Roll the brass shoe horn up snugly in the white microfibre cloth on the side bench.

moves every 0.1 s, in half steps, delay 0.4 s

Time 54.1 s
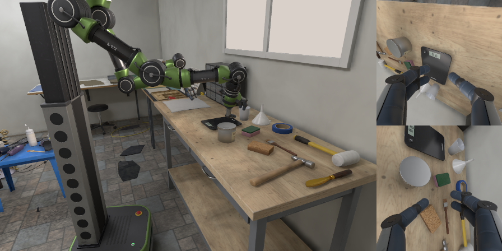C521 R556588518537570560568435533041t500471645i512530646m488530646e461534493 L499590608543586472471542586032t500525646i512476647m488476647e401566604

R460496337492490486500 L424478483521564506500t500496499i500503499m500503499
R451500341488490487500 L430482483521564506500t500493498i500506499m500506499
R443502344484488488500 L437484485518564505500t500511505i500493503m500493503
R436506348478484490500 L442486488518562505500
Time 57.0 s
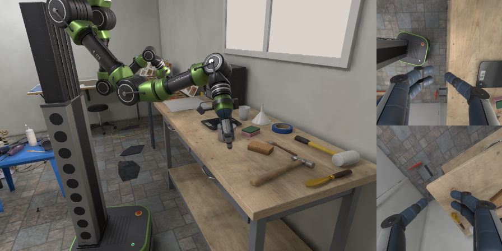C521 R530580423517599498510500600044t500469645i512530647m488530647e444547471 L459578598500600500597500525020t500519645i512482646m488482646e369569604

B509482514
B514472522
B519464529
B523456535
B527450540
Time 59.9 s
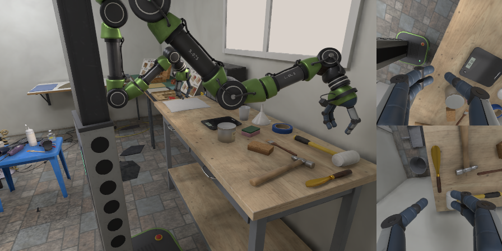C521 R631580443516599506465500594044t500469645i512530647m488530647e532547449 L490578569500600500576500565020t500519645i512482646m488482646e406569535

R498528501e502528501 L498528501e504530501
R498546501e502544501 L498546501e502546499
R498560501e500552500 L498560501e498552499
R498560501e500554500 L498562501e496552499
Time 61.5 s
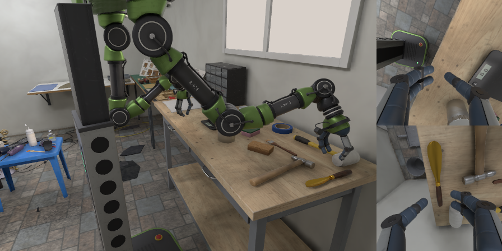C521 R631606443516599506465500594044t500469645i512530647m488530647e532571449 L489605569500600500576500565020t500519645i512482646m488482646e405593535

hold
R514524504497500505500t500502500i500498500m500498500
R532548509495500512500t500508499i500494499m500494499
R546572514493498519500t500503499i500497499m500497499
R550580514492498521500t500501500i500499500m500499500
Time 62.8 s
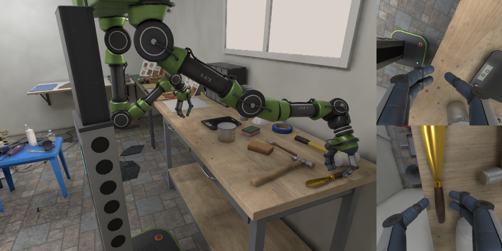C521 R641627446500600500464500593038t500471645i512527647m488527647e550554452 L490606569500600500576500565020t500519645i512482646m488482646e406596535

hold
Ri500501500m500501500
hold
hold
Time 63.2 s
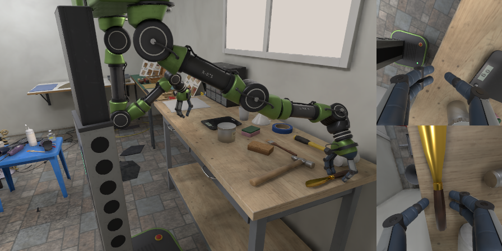C521 R641631446500600500464500593038t500471646i512527647m488527647e552550453 L489606569500600500576500565020t500519645i512482646m488482646e406596535

R494500500t500505500i500496500m500496500
R494496500
R494494500m500495500
Rt500505500i500496500m500495500
Rt500505500i500496500m500495500
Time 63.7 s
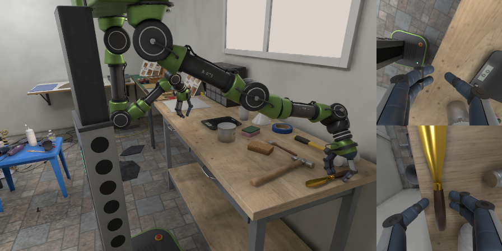C521 R641631446500600500464500593038t500471645i512527646m488527646e552550453 L489606569500600500576500565020t500519645i512482646m488482646e406596535

Rt500505500i500496500m500495500
Rt500505500i500496500m500495500
Rt500505500i500496500m500495500
Rt500501500i500496500m500500501
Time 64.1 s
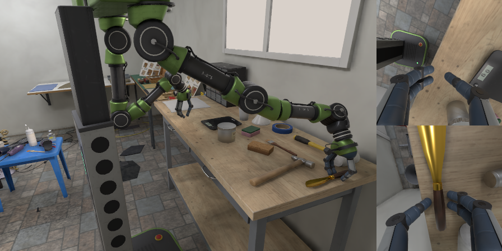C521 R641631446500600500464500593029t500476645i512523646m488522646e551552453 L490606569500600500576500566020t500519645i512482646m488482646e406596535

Rt500499500i500496501m500501500
Rt500502499i500501500m500498499
R496496501t500508498i500497499m500493498
R498490501t500514495i500493497m500490497
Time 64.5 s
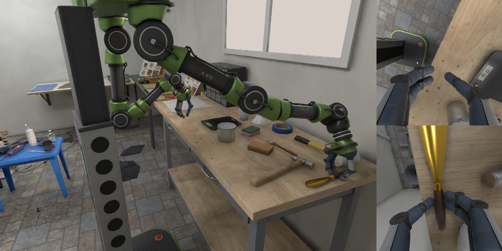C521 R641631446500600500464500593019t500482646i512518646m488518647e551552453 L489606569500600500576500565020t500519645i512482646m488482646e406596535

R498478501t500516493i500489495m500487495
R498460501t500515494i500488495
R494442500m500486495
R496414499
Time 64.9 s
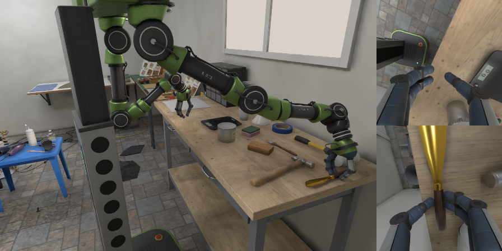C521 R641631446500600500464500593018t500482646i512517647m488518647e551552453 L489606569500600500576500565020t500519645i512482646m488482646e406596535

R493394506500498500500
R485386534501490502500
R470394569501480502500
R457424609501470502500
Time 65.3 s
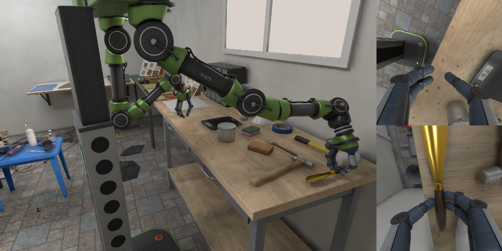C521 R641624446500600500464500593016t500484645i512517646m488518647e550555452 L489606569500600500576500565020t500519645i512482646m488482646e406596535

R449452632501464502500
R443478644503460503500
R439490645503458503500
R432498643503458503500
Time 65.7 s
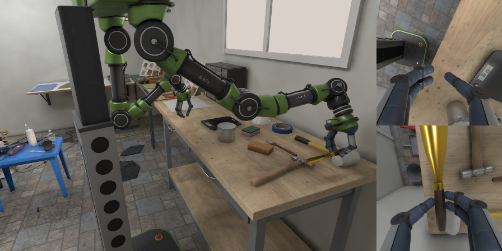C521 R638606453500600501458500591016t500484645i512517646m488518647e546559454 L489606569500600500576500565020t500519645i512482646m488482646e406596535

R425500641503458503500
R418500639502456501500
R413498634502456501500
R405500628502454501500
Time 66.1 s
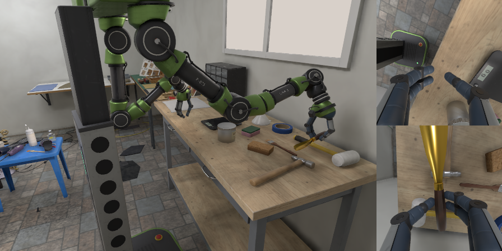C521 R629602477499600501438498578016t500484645i512517646m488518647e539565463 L489606569500600500576500565020t500519645i512482646m488482646e406596535

R399500624502454501500
R393500617502454501500
R387500611501454502500
R381500604501452502500
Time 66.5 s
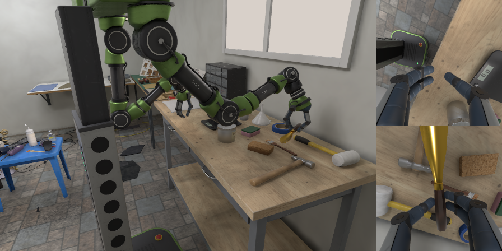C521 R615602500498600502420497560016t500484645i512517646m488518647e530571471 L489606569500600500576500565020t500519645i512482646m488482646e406596535

R375500598500450500500
R368500589502450499500
R364500582502450499500
R359500573502450499500
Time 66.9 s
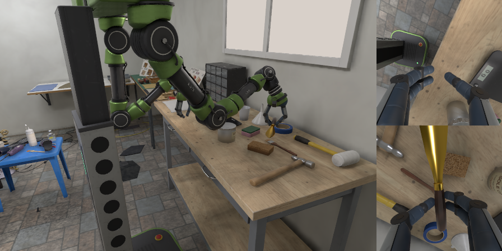C521 R600603518497600502408496539016t500484645i512517646m488518647e519576477 L489606569500600500576500565020t500519645i512482646m488482646e406596535

R355500568500448500500
R352500558499446498500
R350500549499446498500t500513495
R345500540501446498500
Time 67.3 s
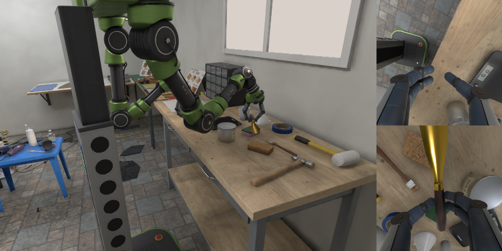C521 R578603534497600501401497511016t500484645i512517646m488518647e507582479 L489606569500600500576500565020t500519645i512482646m488482646e406596535

R347500533501446498500
R366500525501452498500
R392500517500462500500
R434500509500476500500
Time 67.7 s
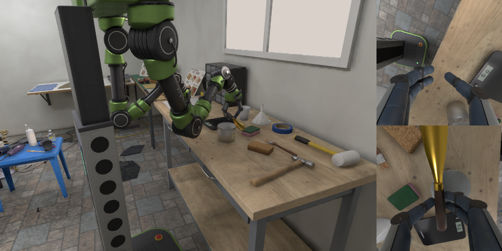C521 R553603545498600500402498480016t500484645i512517646m488518647e494587478 L489606569500600500576500565020t500519645i512482646m488482646e406596535

hold
hold
hold
hold
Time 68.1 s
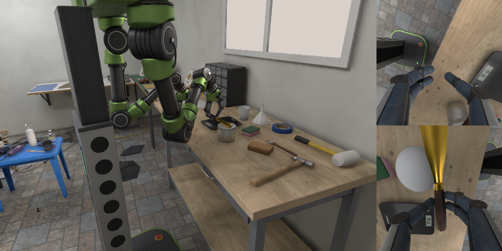C521 R528603550501600500413500451016t500484645i512517646m488518647e484591473 L489606569500600500576500565020t500519645i512482646m488482646e406596535

hold
hold
hold
R501498496
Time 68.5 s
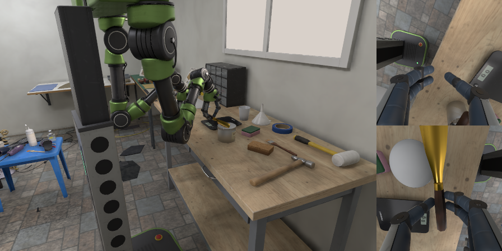C521 R526604551500600500414500448016t500484645i512517646m488518647e483591472 L489606569500600500576500565020t500519645i512482646m488482646e407596535

hold
hold
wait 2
B500501500
B500504499
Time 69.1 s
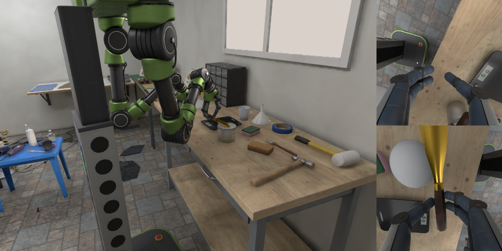C521 R526604550500600500414500448016t500484645i512517646m488518647e483591472 L489606569500600500576500565020t500519645i512482646m488482646e406596535

B501509499
B502515498
B502521497
B502527496
B502532496
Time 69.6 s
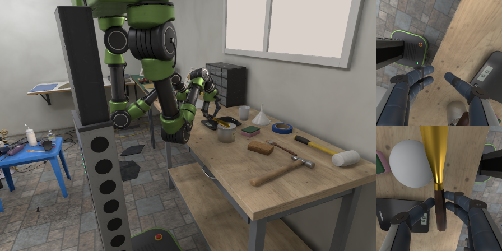C521 R526604550500600500414500448016t500484645i512517646m488518647e483591473 L489606569500600500576500565020t500519645i512482646m488482646e406596536

B503536495
Rt500512496i500487495m500486495 B504540494
B504545494
B504549493
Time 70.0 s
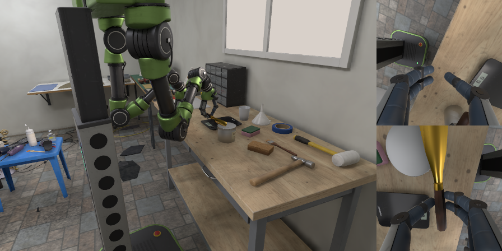C521 R523604558500600500414500449016t500484645i512517646m488518647e479591479 L486606578500600500576500565020t500519645i512482646m488482646e403596543

B505553493
B506557492
B506561492
B505564491
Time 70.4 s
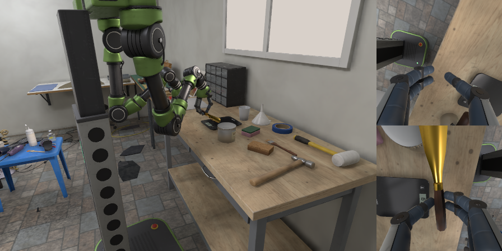C521 R517603570500600500413500451016t500484645i512516646m488517647e472591494 L480606590500600500577500564020t500519645i512482646m488482646e397596559

B506566491
R498498499 B506568490
B506569490
B506571490
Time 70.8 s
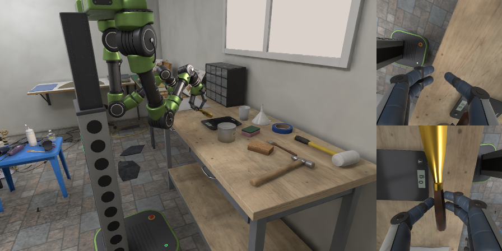C521 R508604593500600500412500453016t500483645i512516646m488517647e462591514 L472606614500600500579500562020t500519645i512482646m488482646e389596581

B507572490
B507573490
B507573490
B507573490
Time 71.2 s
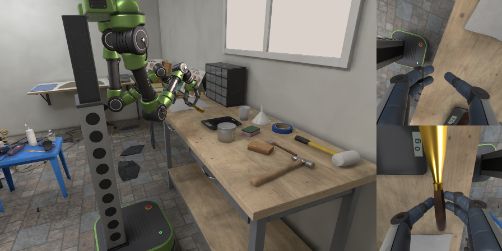C521 R498604616500600500411500455016t500483645i512516646m488517647e451591539 L463606638500600500581500559020t500519645i512482646m488482646e379596607

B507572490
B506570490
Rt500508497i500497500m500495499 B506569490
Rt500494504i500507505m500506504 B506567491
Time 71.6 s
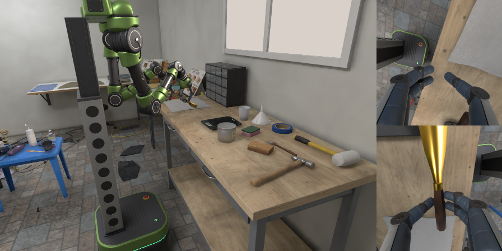C521 R489604642500600500409500458016t500483645i512516646m488517647e439591566 L454606665500600500582500557020t500519645i512482646m488482646e370596637

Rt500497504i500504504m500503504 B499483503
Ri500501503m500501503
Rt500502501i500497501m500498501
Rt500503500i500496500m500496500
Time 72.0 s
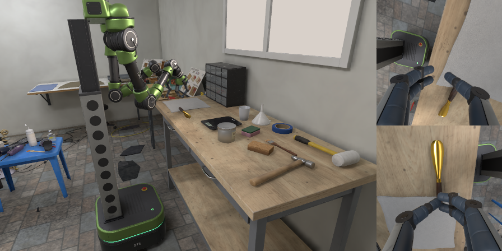C521 R481603667500600500408500461000t500496641i512506643m488505643e429591592 L447606691500600500584500554020t500519645i512482646m488482646e361596665

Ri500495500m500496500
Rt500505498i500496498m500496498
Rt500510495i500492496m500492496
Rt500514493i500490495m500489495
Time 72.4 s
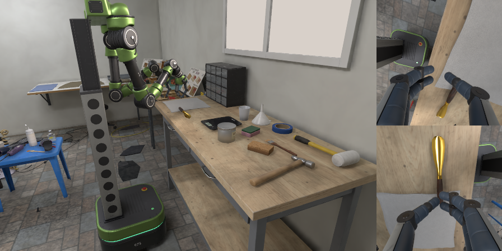C521 R481603667501600499409500459000t500492645i512509647m488508647e429592589 L447607691500600498583501556020t500519645i512482646m488482646e362596664

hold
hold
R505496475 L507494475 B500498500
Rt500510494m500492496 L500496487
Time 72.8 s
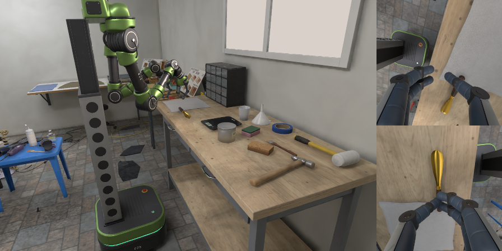C521 R483603661500600500408500460000t500497644i512504645m488504645e431591588 L448606684500600499583501555020t500519645i512482646m488482646e363596659

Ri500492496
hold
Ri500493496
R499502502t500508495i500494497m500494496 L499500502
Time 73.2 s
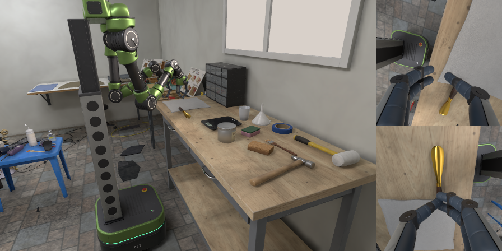C521 R483603660500600500408500460000t500498644i512504645m488503646e430592589 L449606684499600500583500555020t500519645i512482646m488482646e362596662

R500510500t500497498i500504499m500503499 L499498502
R499522502500502500500t500481502i500517502m500518502 L495498506
R495534510t500476502i500524502m500520502 L493498511
R492542517500504500500t500477503i500521502m500522502 L490498515
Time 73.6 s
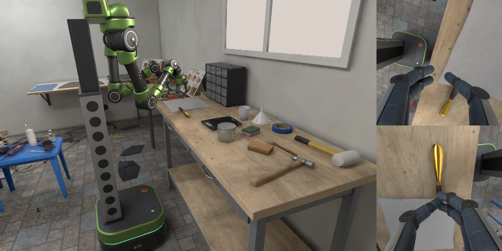C521 R482603662500600500408500460000t500498643i512504645m488503645e431591589 L448607685500600500583500555020t500519645i512482646m488482646e362596661

R493546519500504500500 L491498519
R493548519500504500500m500507500 L492500517
R494548516500504500500t500498500 L494500516
R494548514 L493500512
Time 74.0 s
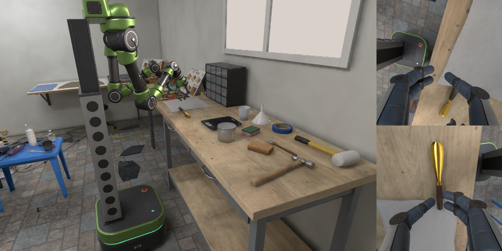C521 R482607663500600500408500460023t500479645i512520647m488519647e430591589 L448606686500600500583500555020t500519645i512482646m488482646e362596660

R495548512502504499500
R495548510t500501500i500499500m500499500 L497498503
R495546506
R497540503
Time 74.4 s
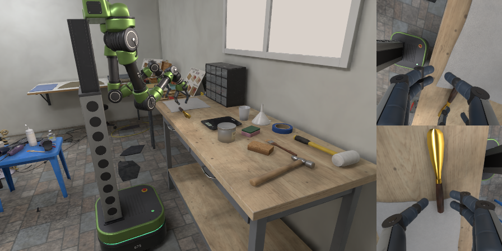C521 R481616666500600499407499463041t500470645i512528647m488528647e429592589 L447606690500600500583500555020t500519645i512482646m488482646e362596660

R498536501
R498532499
R499528498
R499520498
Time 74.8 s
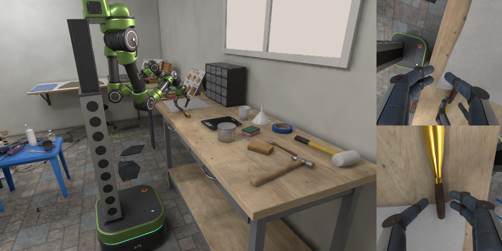C521 R481624668500600500407500464039t500471645i512528647m488528647e428592588 L446606691500600500583500555020t500519645i512482646m488482646e362596660

hold
hold
hold
hold
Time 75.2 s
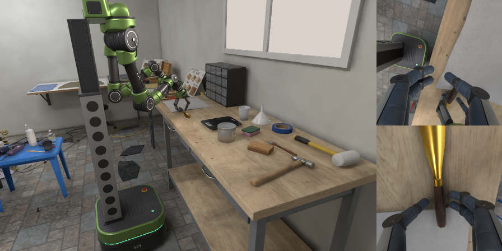C521 R481629668500600500407500464039t500471645i512528647m488528647e427592587 L446606691500600500583500555020t500519645i512482646m488482646e362596660

hold
L499498496
L498498494
L500498494
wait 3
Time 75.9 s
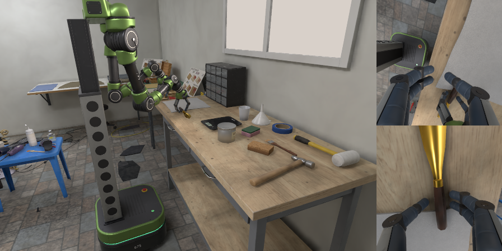C521 R481630669500600500407500464039t500471645i512528647m488528647e427593586 L446606691500600500583500555020t500519645i512482646m488482646e362596660

R499500496t500505500i500495500m500494500
R500500494
Rt500505500i500495500m500494500
Rt500505500i500495500m500494500
R499498496t500505500i500495500m500494500
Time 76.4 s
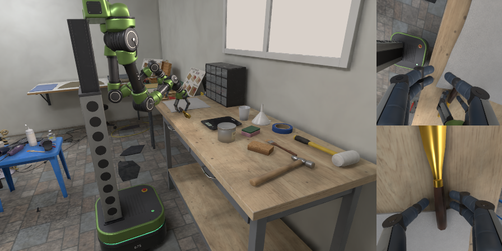C521 R481630669500600500407500464039t500471645i512528647m488528647e427593586 L446606690500600500583500555020t500519645i512482646m488482646e362596660

Rt500505500i500495500m500494500
Rt500505500i500495500m500494500
Rt500500501i500495500m500499500
Rt500499500i500495500
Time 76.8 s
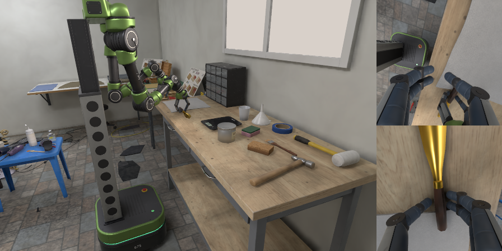C521 R481631668500600500407500464025t500478645i512521647m488520647e427593586 L446606690500600500583500555020t500519645i512482646m488482646e362596660

Rt500504498i500498499m500496498
Rt500511496i500495498m500491497
Rt500516494i500492496m500488496
R499492498t500516494i500489496m500486495
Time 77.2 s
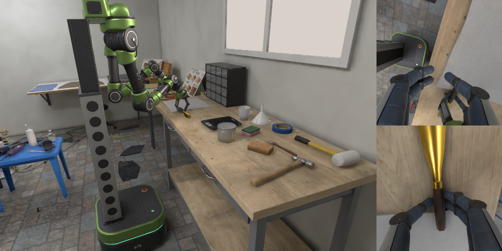C521 R481630668500600500407500464019t500480646i512516647m488517648e427593586 L446606690500600500583500555020t500519645i512482646m488482646e362596660

R499480498
R499462498
R498446499
R498430499
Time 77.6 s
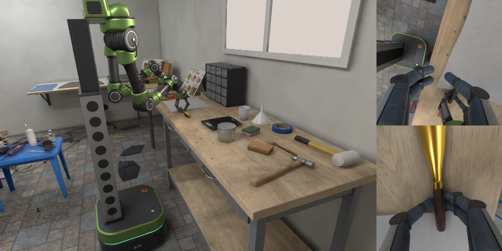C521 R481631668500600500407500464016t500482645i512516646m488516647e427593586 L446606690500600500583500555020t500519645i512482646m488482646e362596660

R498420499
R499418498
R499428498
R499450498
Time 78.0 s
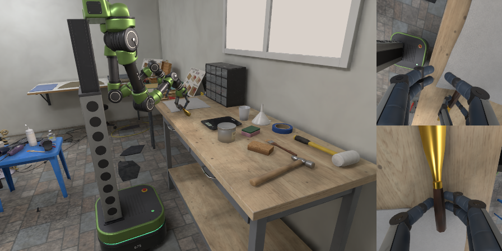C521 R481624668500600500407500464016t500482645i512516646m488516647e428592587 L446606690500600500583500555020t500519645i512482646m488482646e362596660

hold
hold
hold
hold
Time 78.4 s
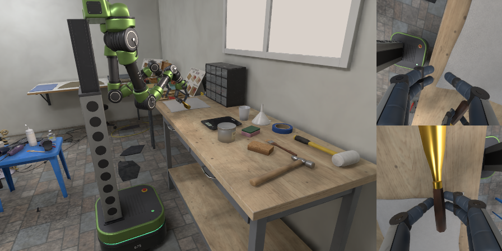C521 R481613668500600500407500464016t500482645i512515646m488516647e429591590 L446606690500600500583500555020t500519645i512482646m488482646e362596660

B500502500
B501510498
B502521497
B503532495
R495500510498500499500 B503542494
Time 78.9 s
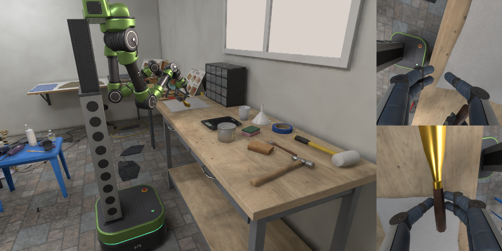C521 R481610668500600500407500464016t500482645i512515646m488516647e430591591 L446606690500600500583500555020t500519645i512482646m488482646e362596660

B504550493
B505557492
B506561491
B506563491
